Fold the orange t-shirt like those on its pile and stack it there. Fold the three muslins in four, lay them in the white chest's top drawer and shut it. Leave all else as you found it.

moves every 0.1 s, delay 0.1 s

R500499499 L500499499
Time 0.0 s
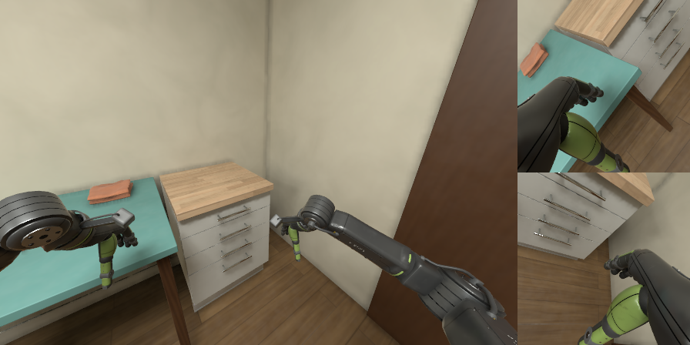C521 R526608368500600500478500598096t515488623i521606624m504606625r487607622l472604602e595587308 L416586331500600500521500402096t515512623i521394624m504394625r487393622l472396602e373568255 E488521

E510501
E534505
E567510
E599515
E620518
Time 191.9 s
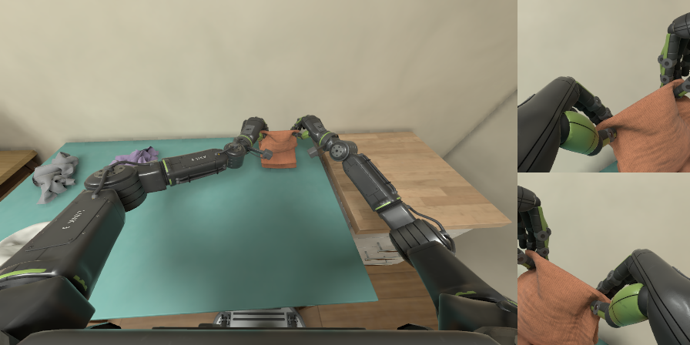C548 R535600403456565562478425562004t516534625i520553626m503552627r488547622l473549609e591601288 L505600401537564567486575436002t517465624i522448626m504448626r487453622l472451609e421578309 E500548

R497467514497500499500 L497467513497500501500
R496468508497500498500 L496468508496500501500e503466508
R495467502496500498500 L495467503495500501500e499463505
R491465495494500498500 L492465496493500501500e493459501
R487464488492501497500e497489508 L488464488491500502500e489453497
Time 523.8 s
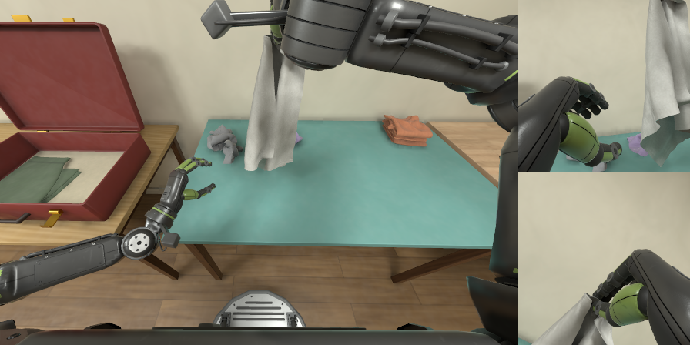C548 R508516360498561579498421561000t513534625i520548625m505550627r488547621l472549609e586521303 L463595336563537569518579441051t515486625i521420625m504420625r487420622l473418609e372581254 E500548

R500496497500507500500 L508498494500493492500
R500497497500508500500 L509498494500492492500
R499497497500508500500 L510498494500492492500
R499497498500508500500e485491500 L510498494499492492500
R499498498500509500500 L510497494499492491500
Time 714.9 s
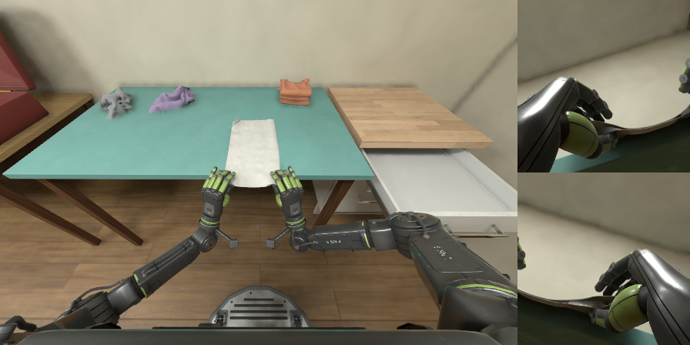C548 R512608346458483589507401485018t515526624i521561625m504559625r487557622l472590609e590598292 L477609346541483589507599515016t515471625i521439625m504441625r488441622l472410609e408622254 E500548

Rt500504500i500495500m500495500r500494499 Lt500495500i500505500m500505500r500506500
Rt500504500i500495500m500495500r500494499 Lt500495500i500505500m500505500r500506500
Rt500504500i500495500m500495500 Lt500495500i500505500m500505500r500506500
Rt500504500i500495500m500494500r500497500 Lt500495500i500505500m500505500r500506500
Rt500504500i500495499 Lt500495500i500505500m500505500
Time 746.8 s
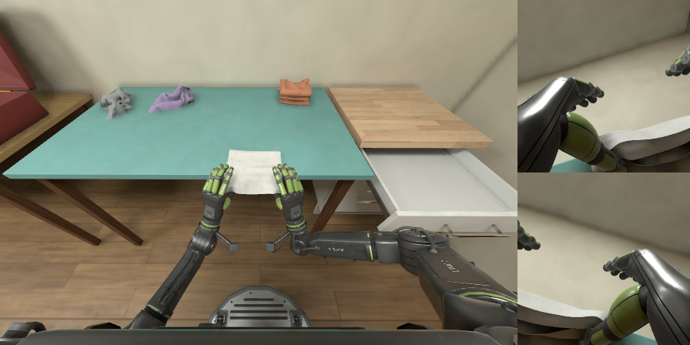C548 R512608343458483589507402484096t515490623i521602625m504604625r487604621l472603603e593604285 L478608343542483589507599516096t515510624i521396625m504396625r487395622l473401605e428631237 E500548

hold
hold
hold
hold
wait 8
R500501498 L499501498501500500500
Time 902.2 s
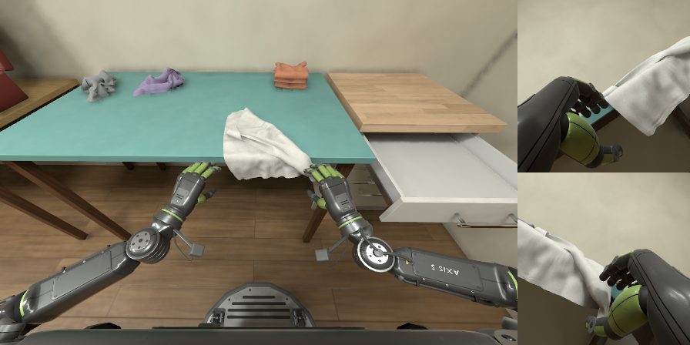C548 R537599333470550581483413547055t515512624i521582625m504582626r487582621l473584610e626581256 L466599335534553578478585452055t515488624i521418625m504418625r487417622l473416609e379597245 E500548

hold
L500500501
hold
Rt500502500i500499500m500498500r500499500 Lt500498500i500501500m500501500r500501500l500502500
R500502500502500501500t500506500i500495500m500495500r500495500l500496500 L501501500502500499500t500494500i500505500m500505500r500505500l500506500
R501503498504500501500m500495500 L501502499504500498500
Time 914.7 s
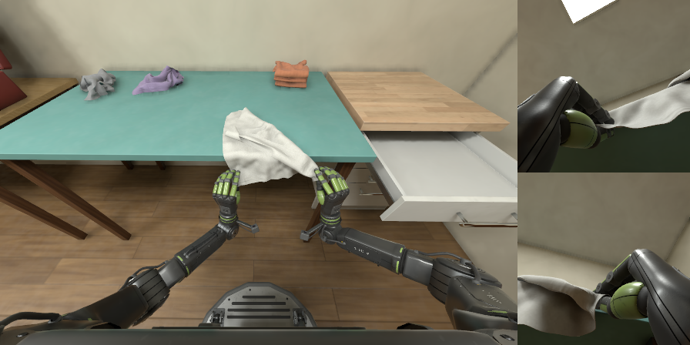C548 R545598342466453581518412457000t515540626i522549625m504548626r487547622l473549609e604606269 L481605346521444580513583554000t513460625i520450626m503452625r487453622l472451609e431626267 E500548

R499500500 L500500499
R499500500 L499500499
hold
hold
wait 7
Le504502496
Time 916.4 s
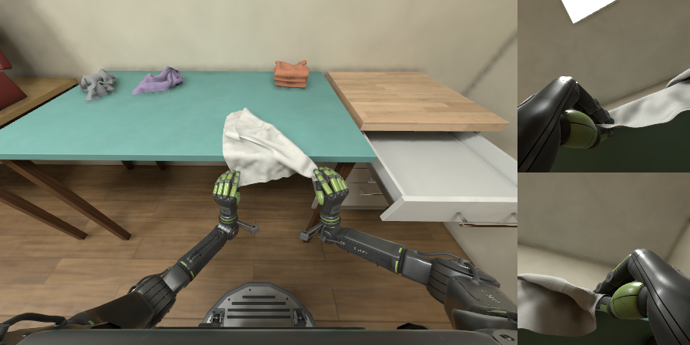C548 R545598342466453581518412457000t515540626i522549625m504548626r487547622l473549609e604607269 L481606346521444580513583554000t513460625i520450626m503452625r487453622l472451609e436628263 E500548

R500488498495501498500 L496484494493502501500
R501483497493500497500 L494477491491502502500
R502480497491500496500 L494473491489502503500e480502470
R501479498490500495500 L494472493488502504500e482501472
R500480499490500496500e519479493 L493474496488502504500
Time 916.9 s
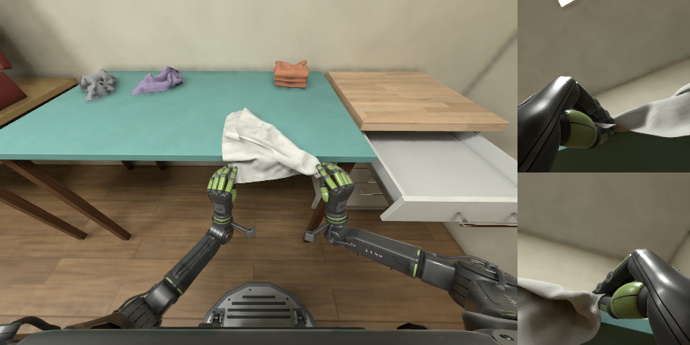C548 R545592341464464586514407466000t515540626i522549625m504548626r487547622l473549609e611601266 L480597344525457587512590541000t513460625i520450626m503452625r487453622l472451609e429630251 E500548

R500481499491500496500e517479494 L493477498488502503500
R499482500490500496500 L494478499488502503500
R499482501490500496500 L494478500488501504500
R500483501490500496500 L494479500487501504500
R500483502490500496500 L493480500487501504500
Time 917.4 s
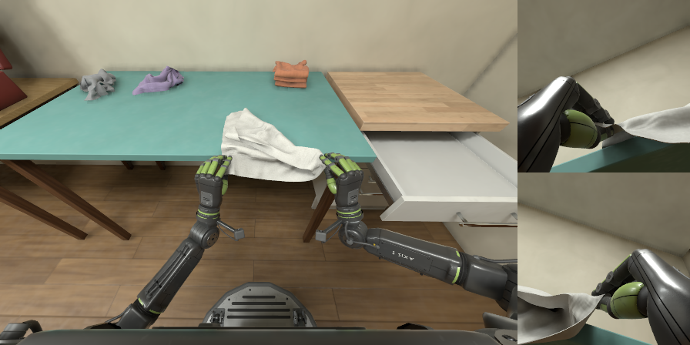C548 R545583341462484591506401485000t514540626i522549625m504549626r487547622l473549609e620590262 L477585343530480593506598519000t513460625i520449626m503452625r487453622l472451609e422629241 E500548

R500482502490500495500 L493479500488501504500
R499481502490500495500 L494479501488501504500
R499480503489500496500 L493478501487501504500
R499479505489499496500 L492477503487501504500
R498477507489498495500 L492477505488502504500
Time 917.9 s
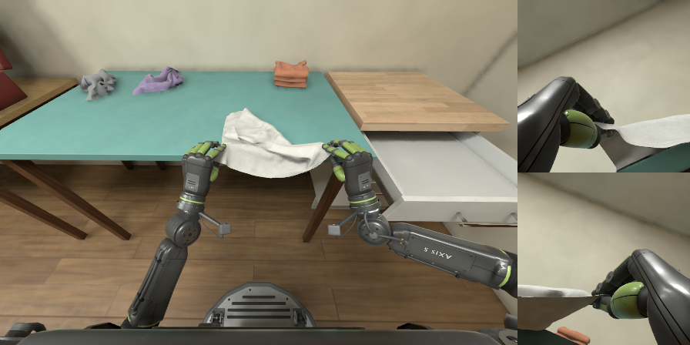C548 R545574342462506592498400505000t514540626i522549625m504549626r487547622l473549609e627579258 L473574343533506594498600494000t513460625i520449626m503452625r487453622l472451609e431631235 E500548

R496477509488498495500 L492477508488504504500e531501531
R495476510487498495500 L491477511487504504500e514497543
R495475511487498496500 L490477512487504504500e497493551
R495475511487497496500 L490476512487504503500e484488556
R495475511487497496500 L491476513487503503500e475482558
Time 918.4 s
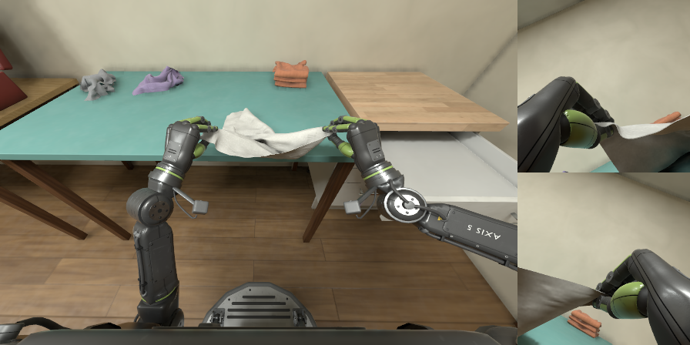C548 R543562347460530587489405528000t514540626i522549625m504549626r487547622l473549609e629568258 L469562347538530588489595472000t513460625i520449626m503451625r487453622l472451609e443631253 E500548

R495475511488497496500 L491475512487503503500e469475556
R495475511488498496500 L491474512488503503500e465468553
R495474511488498497500 L491474511488502503500e467463548
R494474510487498497500 L491474511488502503500
R495474510487498497500 L492474511488502503500
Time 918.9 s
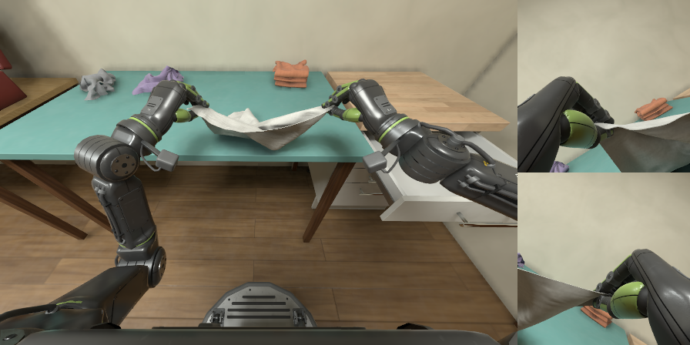C548 R541549352458552575480414548000t514540626i522549625m504549626r487547622l473549609e629558264 L465549353540552575482585451000t513460625i520449626m503451625r487453622l472451609e426616283 E500548

R495474510488498497500 L492474512488502503500
R495473511488498497500 L492473512488502503500
R494474511488498497500 L492473511489502502500
R494475509489498497500e489477517 L492474511490502502500
R495480506492498498500e490481513 L494480508492501502500
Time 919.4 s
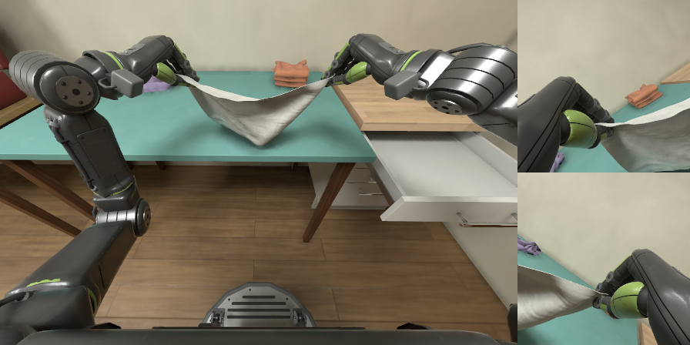C548 R538536358459570559473429565000t514540625i522549625m504549626r487547622l473549609e624546274 L461536359540570560475571434000t513459625i520449626m503451625r487453622l472451609e420593302 E500548

R497486504495499499500e493487508 L497486504495501501500
R498493501 L499492501
R499497499499500500500
L499499499500499500500
hold
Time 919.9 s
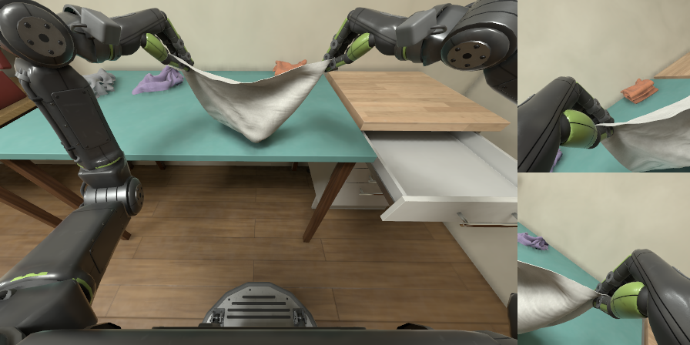C548 R537530360460576552470436571000t514540625i522549625m504549626r487547622l473549609e621539278 L460530361539576552472564428000t513459625i520449626m503451625r487453622l472451609e419582307 E500548

hold
hold
hold
hold
hold
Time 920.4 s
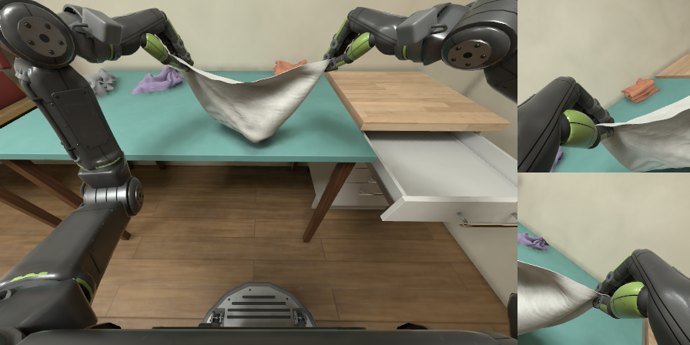C548 R537530360460576552470436571000t514540625i522549625m504549626r487547622l473549609e621539278 L459530361539576553473564428000t513459625i520449626m503451625r487453622l472451609e419582307 E500548

hold
R500496499e500498500 L499496498e501497500
R500492499e500493500 L499491498e501493500
R500486499e500488500 L500486499e500487500
R499481499e500483500 L500482499e500483500
R499477499e499480501 L499478499e500479501
R499475499e499479501 L499475499e500476502
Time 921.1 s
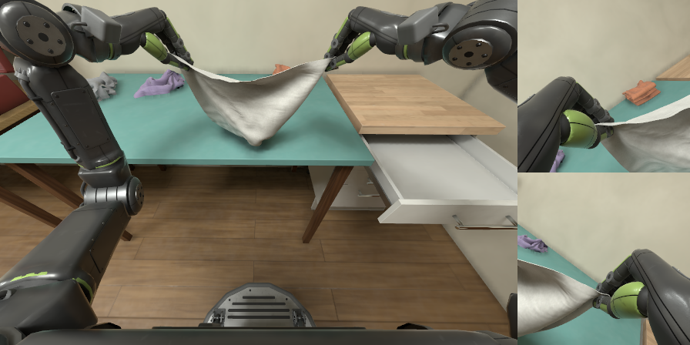C548 R537529360460576552470436571000t514540625i522549625m504549626r487547622l473549609e621539278 L459529361539576553473564428000t513459625i520449626m503451625r487453622l472451609e419582307 E500548

R499477499e499480501 L500477499e500478501
R500478499e500480501 L500478499e500479500
R500479499e500480500 L499479499e500480500
R500480499e500481500 L499480499e500481500
R499480499e500481500 L499480498e500481500
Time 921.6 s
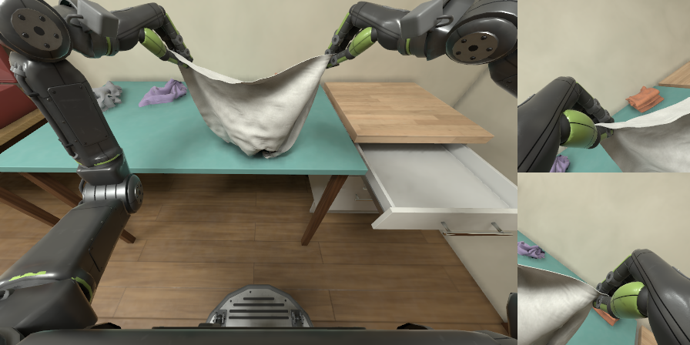C548 R537528360460576552470436571000t514540625i522549625m504549626r487547622l473549609e621539278 L459528361539576553473564428000t513459625i520449626m503451625r487453622l472451609e419581308 E500548

R499480499e500481500 L499480498e500481500
R499481499e500482500 L499480499e500482500
R500481498e500482500 L500481499e500483500
R500481498e500482500 L500482499e500483499
R499480499e500481500 L499480499e500481499
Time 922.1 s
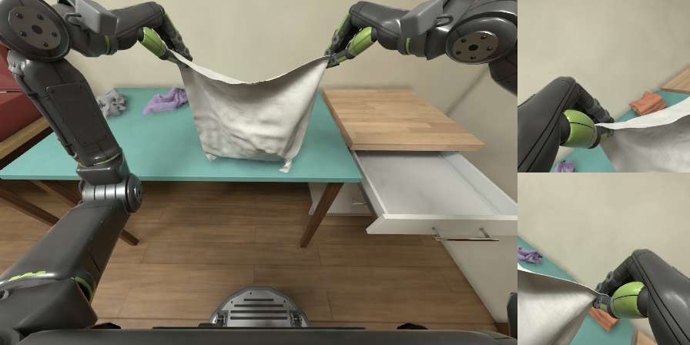C548 R537528360460576552470436571000t514540625i522549625m504549626r487547622l473549609e621539278 L459528361539576553473564428000t513459625i520449626m503451625r487453622l472451609e419581308 E500548

R499479499e500480500 L499479499e500480500
R499479499e500480500 L499479498e500480500
R499478499e500480501 L499479498e500480500
R499478499e500480501 L500478499e500480500
R500480498e500480500 L500480499e501481500
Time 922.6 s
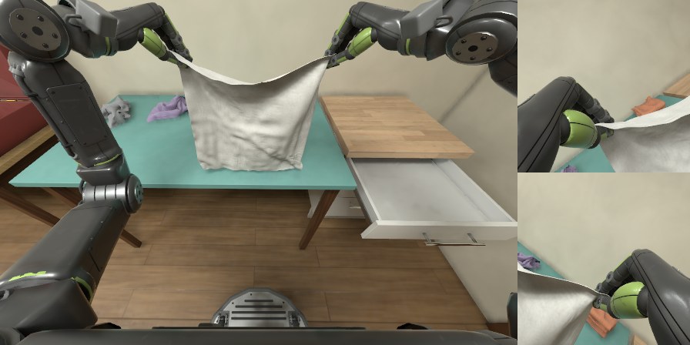C548 R537528360460576552470436571000t514540625i522549625m504549626r487547622l473549609e621539278 L459528361539576553473564428000t513459625i520449626m503451625r487453622l472451609e419581307 E500548

R500480498e500480500 L499479499e501481500
R499479499e500480500 L499479498e500481500
R499481499e500482500 L499482498e500483499
R499487498e501485500 L499488499e500488497
R499493498e501491499 L500493499
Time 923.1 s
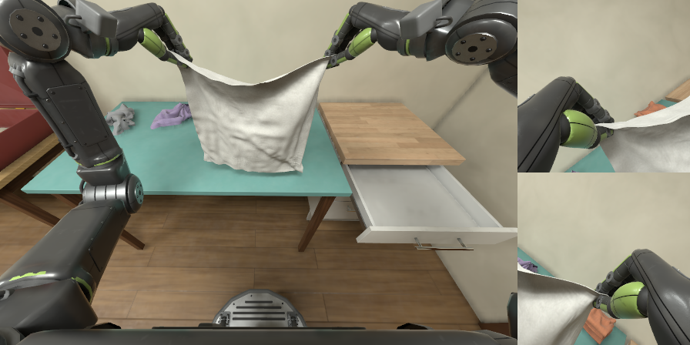C548 R537528360460576552470436571000t514540625i522549625m504549626r487547622l473549609e621539278 L459529361539576553473564428000t513459625i520449626m503451625r487453622l472451609e419581307 E500548

L500497499
hold
R500497499
hold
hold
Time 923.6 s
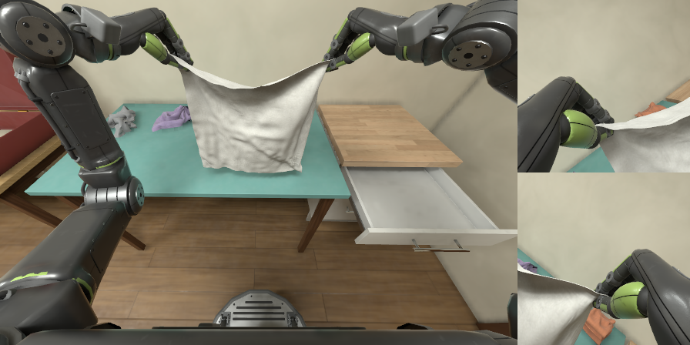C548 R537530360460576552470436571000t514540625i522549625m504549626r487547622l473549609e621539277 L459530361539576553473564428000t513459625i520449626m503451625r487453622l472451609e419582307 E500548

hold
hold
hold
hold
hold
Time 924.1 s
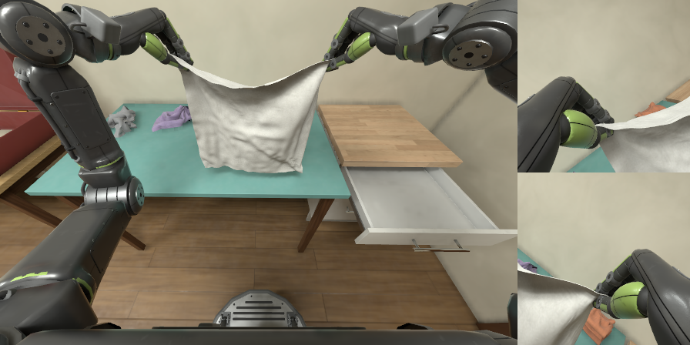C548 R537530360460576552470436571000t514540625i522549625m504549626r487547622l473549609e621539277 L459530361539576553473564428000t513459625i520449626m503451625r487453622l472451609e419582307 E500548

hold
hold
B500502498
B500506493
B499513486
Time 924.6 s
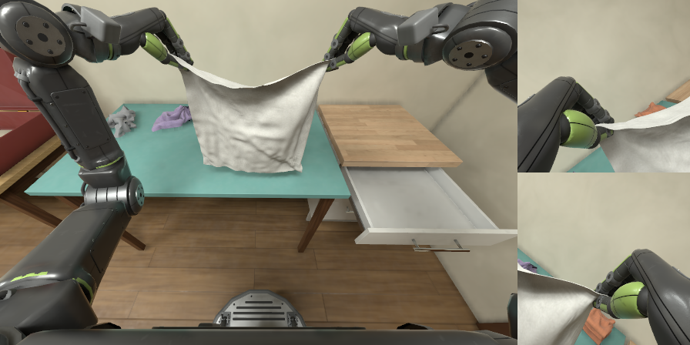C548 R537530360460576552470436571000t514540625i522549625m504549626r487547622l473549609e621539277 L459530361539576553473564428000t513459625i520449626m503451625r487453622l472451609e419582307 E500548

B499520479
B498526471
B498532464
B499539457
B499544451
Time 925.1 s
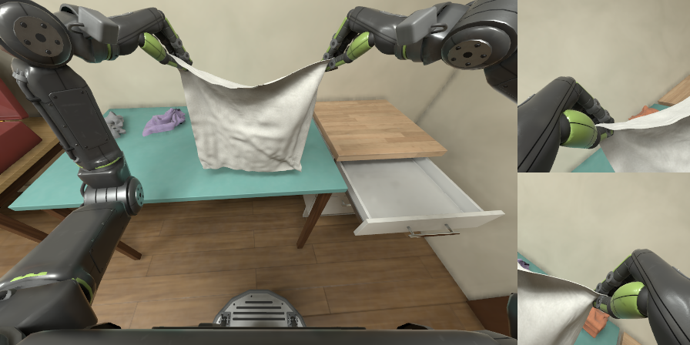C548 R537530360460576552470436571000t514540625i522549625m504549626r487547622l473549609e621539277 L459530361539576553473564428000t513459625i520449626m503451625r487453622l472451609e419582307 E500548

B499549446
B499553441
B499558436
B499561433
B499563430
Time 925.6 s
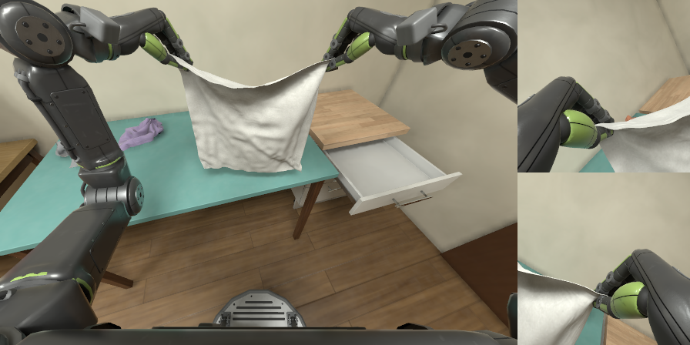C548 R537530360460576552470436571000t514540625i522549625m504549626r487547622l473549609e621539278 L459530361539576553473564428000t513459625i520449626m503451625r487453622l472451609e419582307 E500548

B499565428
B499567426
B500569424
B500568425
B500567426
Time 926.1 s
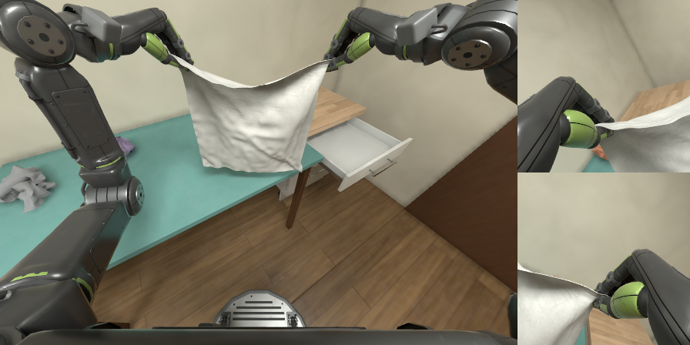C548 R537530360460576552470436571000t515540626i522550625m504549626r487547622l473549609e621539278 L459530361539576553473564428000t513459625i520449626m503451625r487453622l472451609e419582307 E500548

B499566426
B499565428
B499562432
B499558435
B499555439
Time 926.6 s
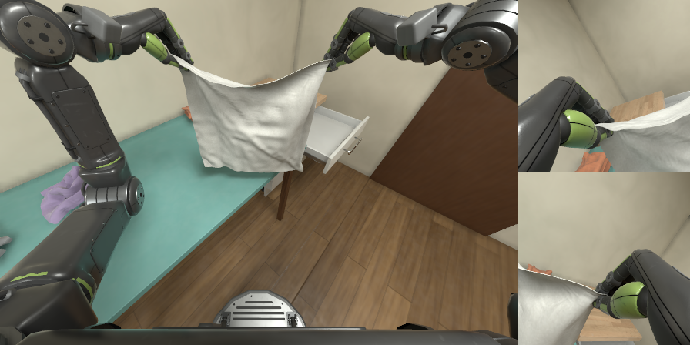C548 R537530360460576552470436571000t515540626i522550625m504549626r487547622l473549609e622539278 L460530361539576553473564428000t513459625i520449626m503451625r487453622l472451609e420582307 E500548

B499551444
B499545450
B499540455
B499535462
B499528469
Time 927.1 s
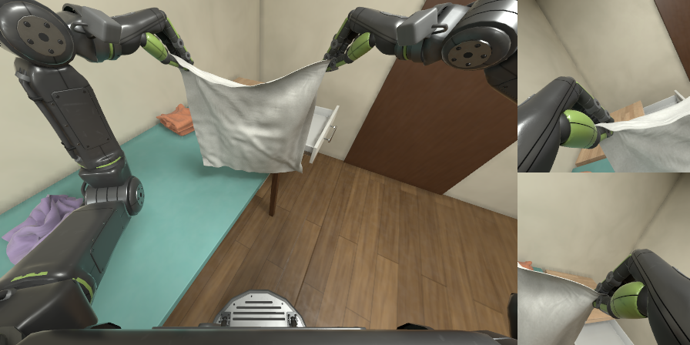C548 R537530360460576552470436571000t515540626i522550625m504548626r487547622l473549609e622539277 L460530361539576553473564428000t513459625i520449626m503451625r487453622l472451609e420582307 E500548

B499522476
B499515483
B499509490
hold
hold
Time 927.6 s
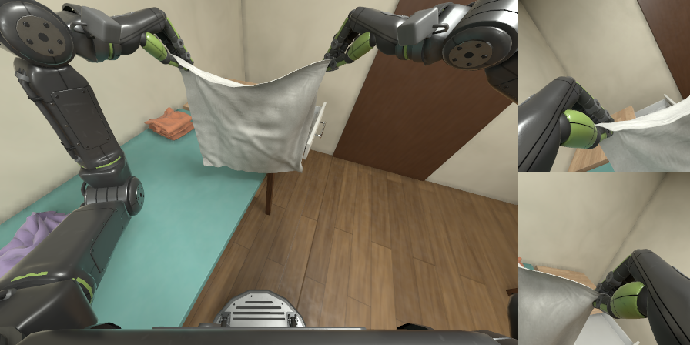C548 R537530360460576552470436571000t515540626i522550625m504548626r487547622l473549609e622539277 L460530361539576553473564428000t513459625i520449626m503451625r487453622l472451609e420582307 E500548

hold
hold
hold
hold
hold
